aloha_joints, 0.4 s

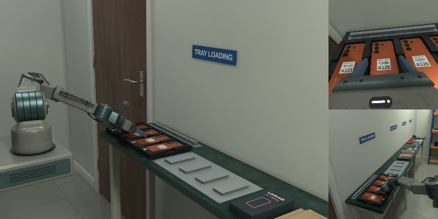R joints -78 86 -69 124 161 42 98, 610 143 31, 84 -4 -54, -4 -100 0, 90. Torso joints 532. Base. Camera -320 -1430 618, 55 80 -25, 83 -56 0
[-1.367, 1.505, -1.206, 2.170, 2.803, 0.727, 1.707, 0.82, 0.532, 0.000, 0.000, 0.000]

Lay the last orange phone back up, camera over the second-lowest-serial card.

[-1.368, 1.469, -1.223, 2.184, 2.772, 0.726, 1.699, 0.82, 0.532, 0.000, 0.000, 0.000]
